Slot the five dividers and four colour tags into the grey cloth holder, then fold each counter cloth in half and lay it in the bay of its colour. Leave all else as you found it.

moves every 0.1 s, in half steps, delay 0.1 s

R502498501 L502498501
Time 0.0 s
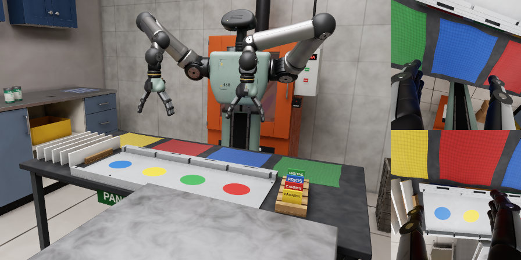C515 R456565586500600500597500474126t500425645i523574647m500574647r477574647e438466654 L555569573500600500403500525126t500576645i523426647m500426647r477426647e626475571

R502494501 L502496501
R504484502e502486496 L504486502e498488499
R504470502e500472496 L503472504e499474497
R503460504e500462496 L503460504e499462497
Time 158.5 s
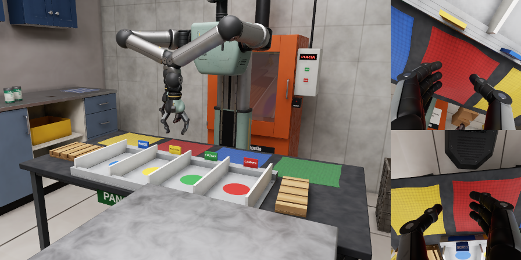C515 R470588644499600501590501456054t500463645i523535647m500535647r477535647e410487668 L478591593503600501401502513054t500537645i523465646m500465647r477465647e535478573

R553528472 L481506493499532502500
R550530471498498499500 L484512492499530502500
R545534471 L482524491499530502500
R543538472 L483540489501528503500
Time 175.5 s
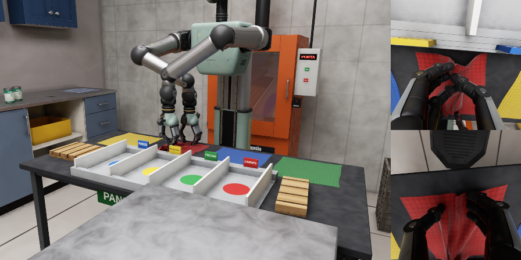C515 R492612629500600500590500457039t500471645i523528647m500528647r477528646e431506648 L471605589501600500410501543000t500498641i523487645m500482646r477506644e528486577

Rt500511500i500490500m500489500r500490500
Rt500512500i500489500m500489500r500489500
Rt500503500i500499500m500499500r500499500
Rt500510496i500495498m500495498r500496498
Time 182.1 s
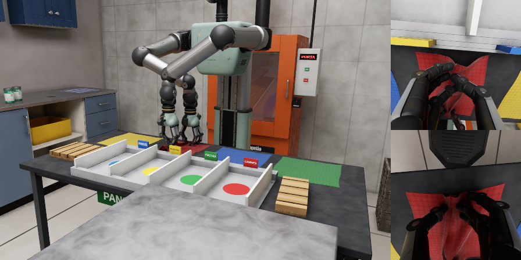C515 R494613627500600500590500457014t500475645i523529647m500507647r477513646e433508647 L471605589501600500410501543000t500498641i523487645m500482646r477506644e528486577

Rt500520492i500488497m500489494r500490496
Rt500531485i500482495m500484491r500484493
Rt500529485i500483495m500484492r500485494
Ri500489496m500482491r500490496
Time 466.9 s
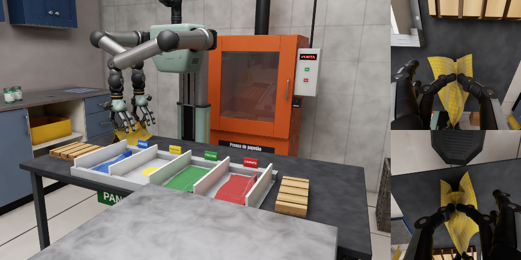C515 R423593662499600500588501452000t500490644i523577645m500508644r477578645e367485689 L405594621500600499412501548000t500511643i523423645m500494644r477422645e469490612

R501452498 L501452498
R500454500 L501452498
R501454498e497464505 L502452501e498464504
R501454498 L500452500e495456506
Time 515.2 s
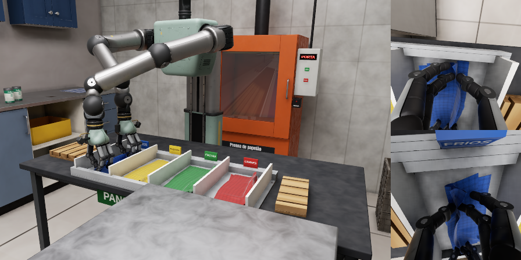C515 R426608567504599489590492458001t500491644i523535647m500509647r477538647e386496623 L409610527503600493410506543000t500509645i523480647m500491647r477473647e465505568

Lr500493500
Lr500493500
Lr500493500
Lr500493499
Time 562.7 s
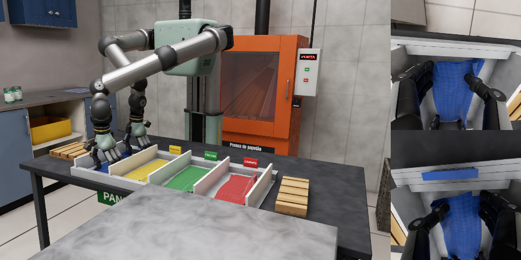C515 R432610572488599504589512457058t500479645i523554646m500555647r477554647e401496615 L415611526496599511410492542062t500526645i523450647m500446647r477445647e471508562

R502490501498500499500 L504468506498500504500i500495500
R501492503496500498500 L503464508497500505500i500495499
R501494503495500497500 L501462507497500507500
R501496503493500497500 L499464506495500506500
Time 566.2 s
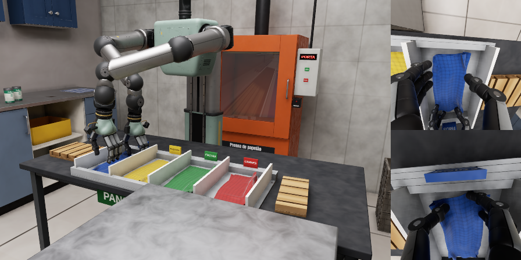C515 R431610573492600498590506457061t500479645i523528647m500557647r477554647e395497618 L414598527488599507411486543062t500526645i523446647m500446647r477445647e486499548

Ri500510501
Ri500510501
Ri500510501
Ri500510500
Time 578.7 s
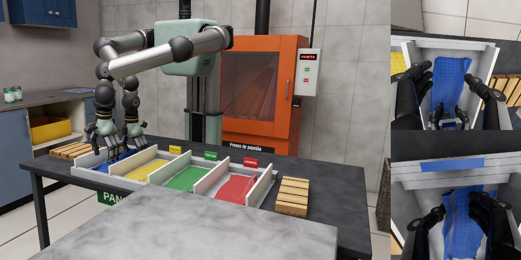C515 R432611571499600501590501457038t500477645i523533647m500533646r477533647e394498618 L413598527488599507411486543062t500526645i523446647m500446647r477445647e486499548

hold
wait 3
R498502504499500497500
R498502504496500494500
R498502504495500491500
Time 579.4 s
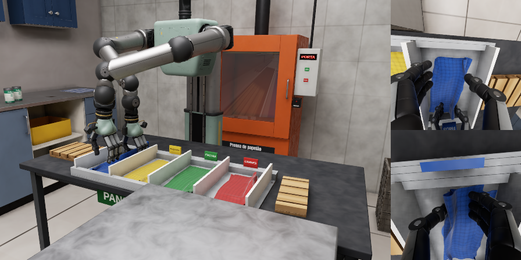C515 R431611571500600500590500457036t500479645i523533647m500533646r477533647e394498619 L414598527488599507411486543062t500526645i523446647m500446647r477445647e486499548

R498504504495500491500
Re494500504
Rt500499500
Rt500497500
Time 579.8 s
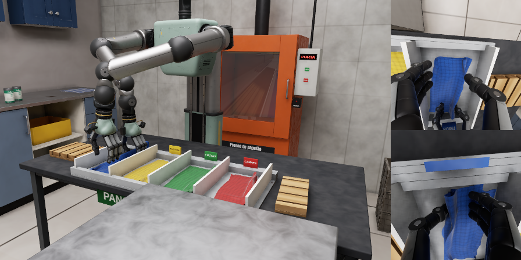C515 R431611571505600498590494457035t500480645i523533647m500533646r477533647e390498621 L413598528488599507411487543062t500526645i523446647m500446647r477445647e486499548

Rt500496501
Rt500489500
Rt500486502
Rt500484502
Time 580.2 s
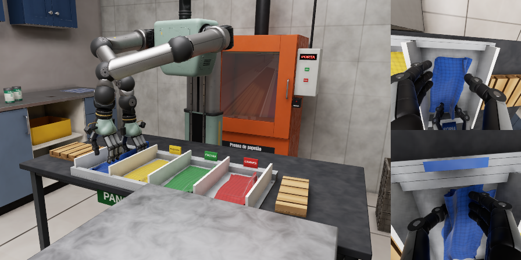C515 R431611571505600498590495457037t500478644i523533647m500533646r477533647e390498621 L414598527488599507411486543062t500526645i523446647m500446647r477445647e486499548

Rt500483502
Rt500482502
Rt500482501
Rt500482501
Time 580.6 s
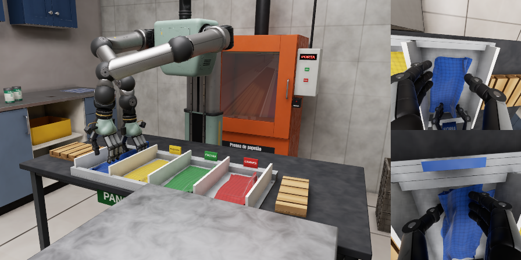C515 R432611570505600498590495457048t500467645i523533647m500533646r477533647e391498621 L414598527488599507411486543062t500526645i523446647m500446647r477445647e486499548

Rt500483500
Rt500484499
Rt500487498
Rt500493498
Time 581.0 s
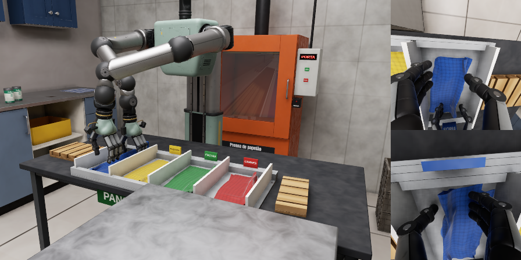C515 R432611570504600498590495457062t500453645i523533647m500533646r477533647e391498620 L414598527488599507411486543062t500526645i523446647m500446647r477445647e486499548

Rt500502498
Rt500510499
Rt500516499
Rt500515500
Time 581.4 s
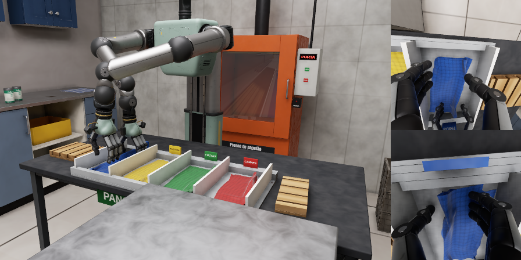C515 R431611571504600498590495457065t500450643i523533647m500533646r477533647e391498621 L413598528488599507411487543062t500526645i523446647m500446647r477445647e486499548

Rt500511501
R502500501t500506502
R501492498t500503503
R502482496500500500500t500500503
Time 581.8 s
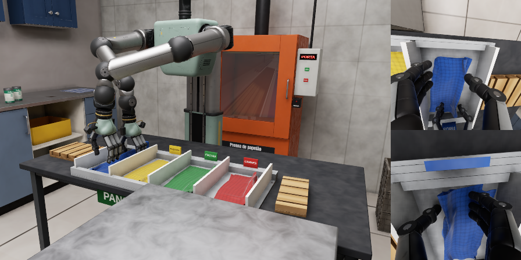C515 R431611571505600498590495457052t500463644i523533647m500533646r477533647e390498621 L413598528488599507411487543062t500526645i523446647m500446647r477445647e486499548

R500474496t500494502
R498474495t500493500
R491482487t500494499
R484490477
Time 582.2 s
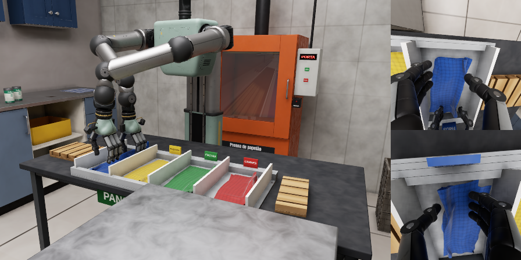C515 R431607569505600498590495457055t500460646i523533647m500533646r477533647e390495621 L413598527488599507411486543062t500526645i523446647m500446647r477445647e486499548

R484496472
R484496472
R484496472
R485496475499500502500
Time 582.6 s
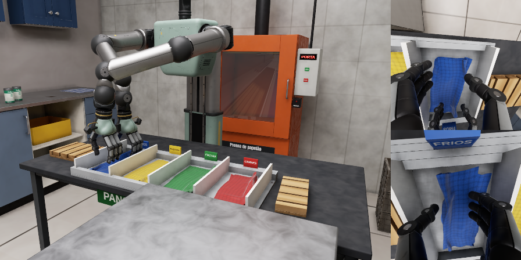C515 R428605563505600498590495457059t500456645i523533647m500533646r477533647e392495619 L413598527488599507411486543062t500526645i523446647m500446647r477445647e486499548

R491498487
R497498496
hold
hold
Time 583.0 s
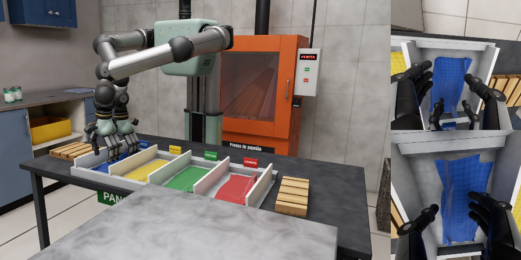C515 R426605559504600498590496457059t500456645i523533647m500533646r477533647e394495618 L413598527488599507411486543062t500526645i523446647m500446647r477445647e486499548

Rt500510499
Rt500511500
hold
Rt500505500
hold
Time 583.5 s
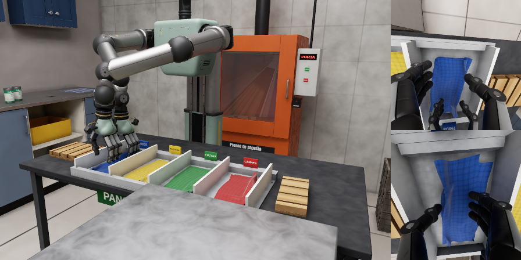C515 R426605559504600498590496457050t500465645i523533647m500533646r477533647e394495618 L413598527488599507411486543062t500526645i523446647m500446647r477445647e486499548

hold
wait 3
R506508505
R510518507
R511520505
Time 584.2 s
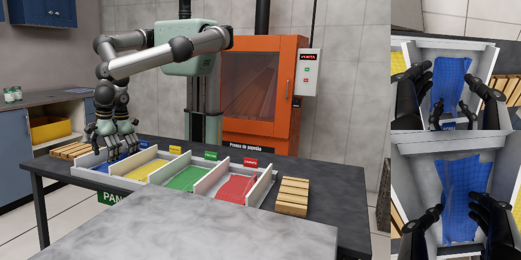C515 R426606559504600498590495457048t500467645i523533647m500533646r477533647e395496618 L413598527488599507411486543062t500526645i523446647m500446647r477445647e486499548

R507518503
R504514502
R501508503
R501504503
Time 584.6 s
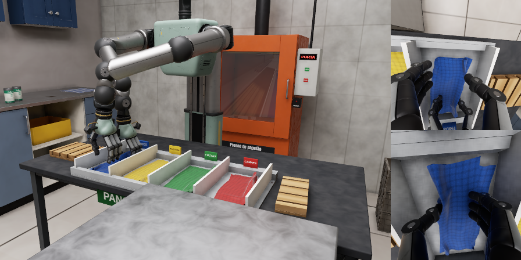C515 R428610560504600498590496457048t500467645i523533647m500533646r477533647e396499617 L413598527488599507411486543062t500526645i523446647m500446647r477445647e486499548

R501506503
hold
hold
hold
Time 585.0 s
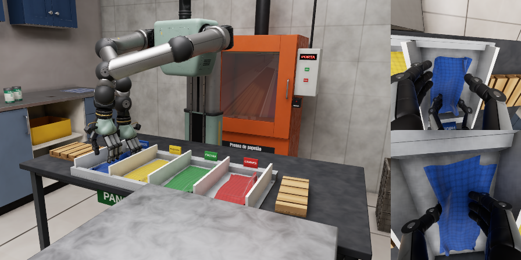C515 R427611560503600498590496457048t500467645i523533647m500533646r477533647e397499617 L414598528488599507411486543062t500526645i523446647m500446647r477445647e486499548

hold
R501506503500500500500
R501506503501500503500
hold
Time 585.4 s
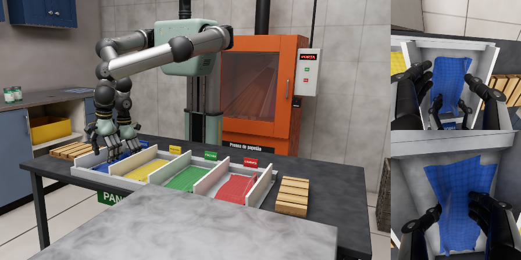C515 R427611560502600499590497457047t500467645i523533647m500533646r477533647e397499617 L413598528488599507411487543062t500526645i523446647m500446647r477445647e486499548

hold
hold
R501504503i500508500m500509500r500509500
Ri500510501m500510501r500510501
Ri500510501m500510500r500510500
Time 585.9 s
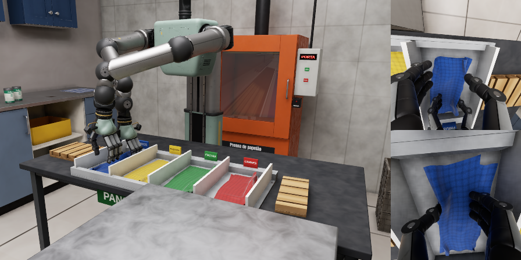C515 R427611560501600499590498457051t500467645i523536647m500537647r477537647e398499616 L413598528488599507411487543062t500526645i523446647m500446647r477445647e486499548

Ri500510500m500510500r500510500
Ri500510500m500510500r500510500
Ri500510500m500509499r500510499
Ri500509499m500507500r500507499
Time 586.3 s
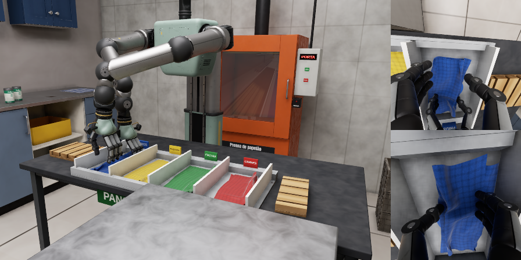C515 R427611560502600499590498457063t500467645i523547647m500549647r477548647e398499616 L413598528488599507411487543062t500526645i523446647m500446647r477445647e486499548

hold
hold
hold
hold
R500502504498500495500
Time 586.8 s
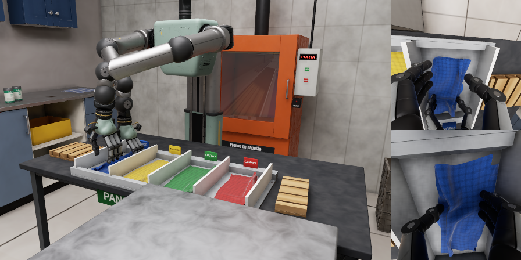C515 R427611560501600499590498457069t500467645i523554646m500554647r477553646e399499616 L413598528488599507411486543062t500526645i523446647m500446647r477445647e486499548

R500500504496500489500
R497500505494500486500
R498498504493500488500
R500500504
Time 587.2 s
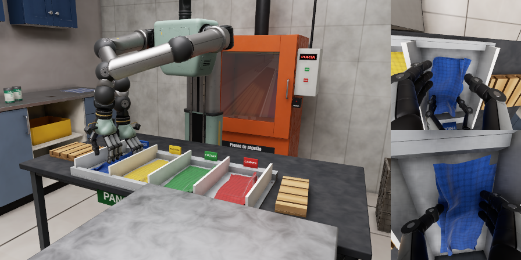C515 R427610560507600497590493457069t500467645i523554646m500554647r477553646e394499619 L414598527488599507411486543062t500526645i523446647m500446647r477445647e486499548

Re500498500
hold
hold
R501502503499500497500t500490501
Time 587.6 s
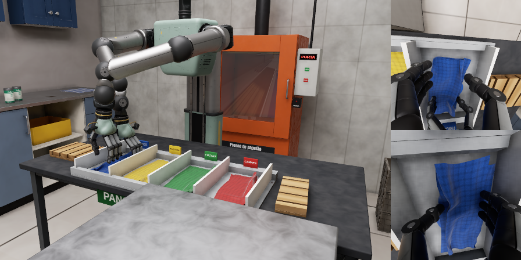C515 R427610560509599495590490457068t500468645i523554646m500554647r477553646e393498620 L413598527488599507411486543062t500526645i523446647m500446647r477445647e486499548

Rt500485501
hold
Rt500488500
Rt500492500
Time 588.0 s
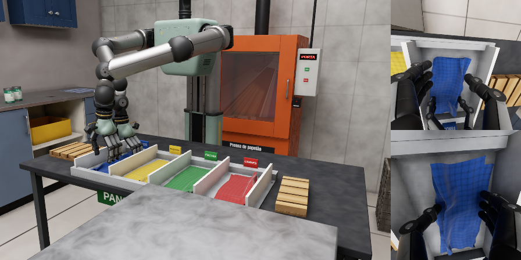C515 R427610560510599495590489457076t500461645i523554646m500554647r477553646e392498620 L414598528488599507411486543062t500526645i523446647m500446647r477445647e486499548

hold
hold
hold
hold
R500484504
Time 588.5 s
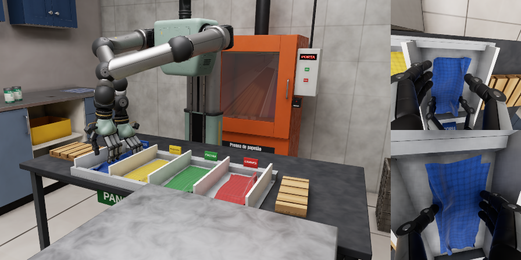C515 R427610560509599495590489457079t500457645i523554646m500554647r477553646e393498620 L414598528488599507411486543062t500526645i523446647m500446647r477445647e486499548

R500464504501500498500
R501454507503500504500
R504454515506500512500
R508452515506500514500
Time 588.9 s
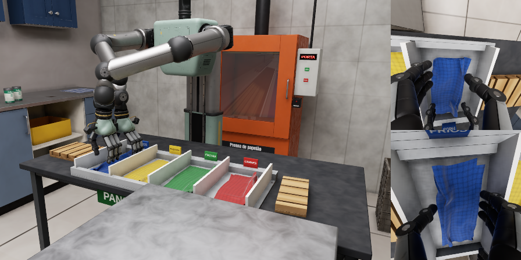C515 R427602561506600497590493457083t500453645i523554646m500554647r477553646e392493619 L413598528488599507411487543062t500526645i523446647m500446647r477445647e486499548

R508454515507500512500
R509452522506500510500
R510450529504500506500
R513448533503500504500e494460504
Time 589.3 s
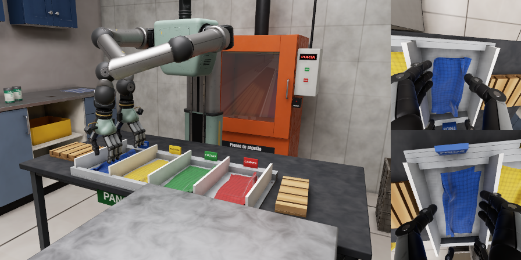C515 R429592565498600501590502457083t500453645i523554646m500554647r477554646e393487618 L414598527488599507411486543062t500526645i523446647m500446647r477445647e486499548

R511452532503500504500e494464504
R507468521
hold
hold
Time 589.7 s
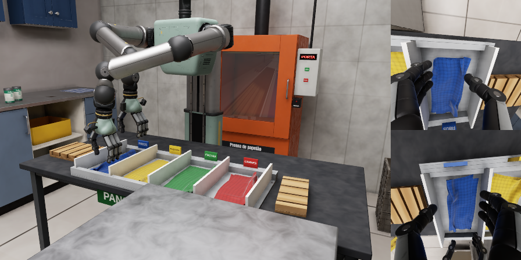C515 R431584570496600501590504457083t500453645i523554646m500554647r477554646e391480619 L413598528488599507411486543062t500526645i523446647m500446647r477445647e486499548

hold
R499480506t500492500i500524497r500525497 L505470503t500517500i500476496m500513500r500477497
R499458511t500488500i500548483m500503500r500549483 L511440505t500520500i500453483m500509500r500453483
R499450511499500497500t500486500i500539486m500507500r500540485 L512426503t500521500i500461486m500503500r500462486
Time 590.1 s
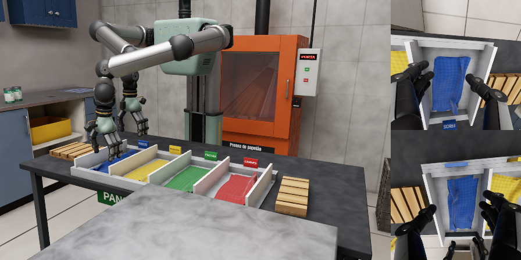C515 R430582570496600502590504457087t500450645i523568646m500554647r477568646e391479619 L414594527488599507411486543063t500532645i523432646m500452647r477432646e487497547

R496454513499500497500t500487500i500524486m500510500r500523486 L517430506t500517500i500476486m500494500r500476486
R486458529499502497500t500488500m500511500r500508494 L535438510498500495500t500515500i500491493m500491500r500491493e526456484
R476460546498504499500t500490500m500511499e463458535 L555446515495500491500t500514500i500497497m500489500e536442482
R469462554498506499500t500488499m500510499e463448540 L565448518494500488500t500513500i500496496m500489500e537434487
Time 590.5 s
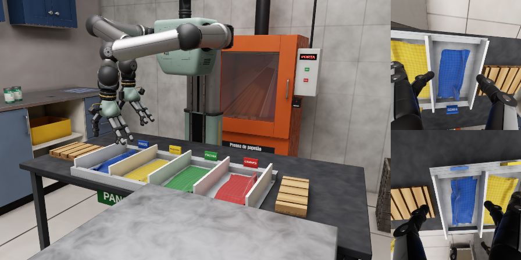C515 R428572575498600501590502456114t500434645i523602630m500566647r477602629e386473624 L420580529490599505410489543088t500553645i523400632m500448647r477398630e494488543

R470462557501506498500m500506500e461458543 L568446520494500488500t500512500m500489500e533430492
R472462558501506498500 L568448520495500487500t500513500m500489500e529430496
R471464555500506500500t500498500 L568452520494500488500m500489499e530440499
R475476548500504500500 L569468522497498492500t500507500m500491499
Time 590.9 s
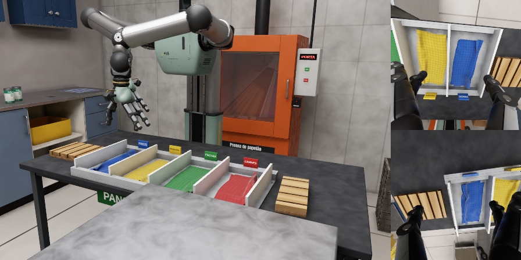C515 R422564587499600500587501452126t500425645i523602630m500574647r477603629e377464634 L434569532498600501410498543117t500568646i523400632m500433647r477397629e503473540

R479490543501504498500 L572486526t500506500m500495500e554476490
R481496540 L574494527501498498500e557474492
R481498540502504501500 L576494528
R481496540 L573494529502498501500
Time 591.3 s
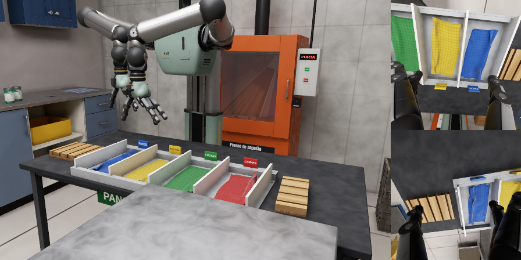C515 R417562596500600500586500449126t500424645i523602630m500574647r477603629e370462642 L450565538500600499409501542126t500575645i523400632m500426646r477397629e515465538

R480496541500502500500 L573494529500496500500
R480496541500504500500 L573494529
R480496541 L573492529501498498500
R481496540500502500500 L571492528
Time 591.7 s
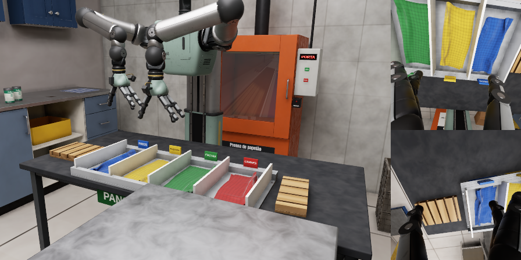C515 R412561604499600500585501447126t500424645i523602630m500574647r477603629e365462650 L466564544500600499408500540126t500576645i523400632m500426647r477397629e531465537

R481498540500502500500 L572494526501498498500
R480498541500504500500 L574494527501496498500e563500508
R480496541 L575494529e565500512
R480496541500502500500 L571494528500498500500
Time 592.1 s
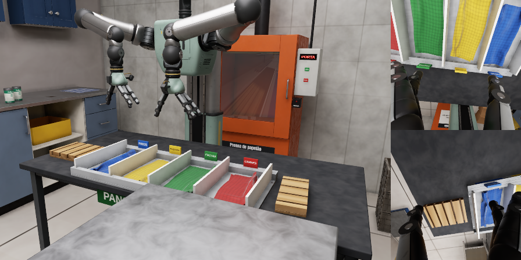C515 R408561613500600500584500445126t500424645i523602630m500574647r477603629e360462659 L482563550501600500408500538126t500576645i523400632m500426647r477397629e546465538

R480496541500504500500e487496540 L573494529500498500500
R481496540 L573494529500498500500
R481496540502504501500 L573494529500498500500
R481496540 L572494526501496498500
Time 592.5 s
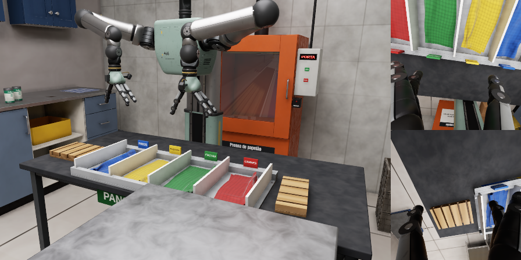C515 R404560621500600500583500444126t500424645i523602630m500574647r477603629e357461668 L497562556500600500407500537126t500576645i523400632m500426647r477397629e563468543

R480496537500502500500 L565494522e564536529
R488498525 L540496515e540534517
L515498505
hold
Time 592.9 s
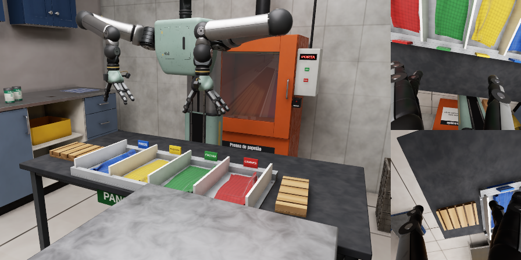C515 R401560628500600500582500442126t500424645i523602630m500574647r477603629e354462677 L508561560500600500406500535126t500576645i523400632m500426647r477397629e577475549

hold
hold
hold
R502498505 L500498504
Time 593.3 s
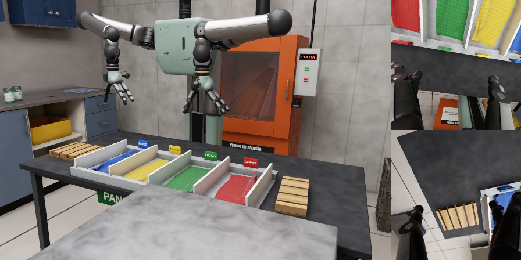C515 R400560627500600500582500442126t500424645i523602630m500574647r477603629e354462677 L508561559501600501406500535126t500576645i523400632m500426647r477397629e577475549

hold
hold
hold
hold
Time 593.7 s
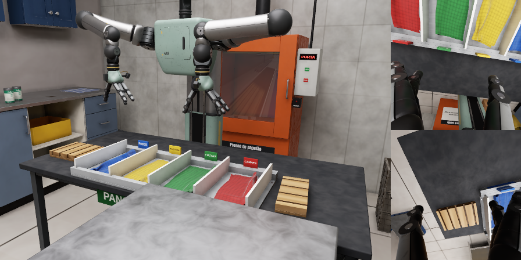C515 R400560627500600500582500442126t500424645i523602630m500574647r477603629e354462677 L508561560501600500406500535126t500576645i523400632m500426647r477397629e577475549

hold
hold
hold
hold
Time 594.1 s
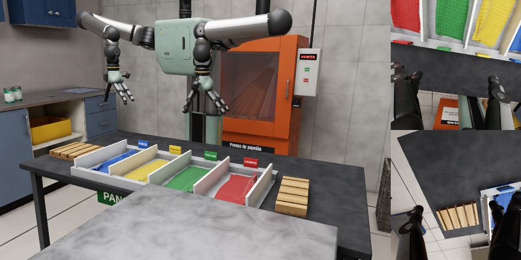C515 R400560627500600500582500442126t500424645i523602630m500574647r477603629e354462677 L508561560501600500406500535126t500576645i523400632m500426647r477397629e577475549

hold
hold
hold
hold
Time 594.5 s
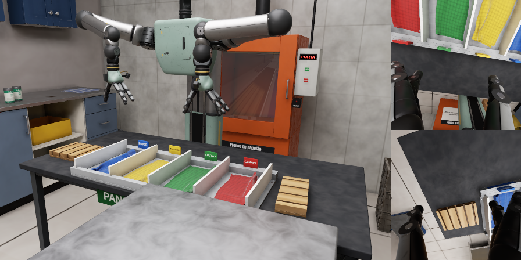C515 R400560627500600500582500442126t500424645i523602630m500574647r477603629e354462677 L508561560501600500406500535126t500576645i523400632m500426647r477397629e577475549

done
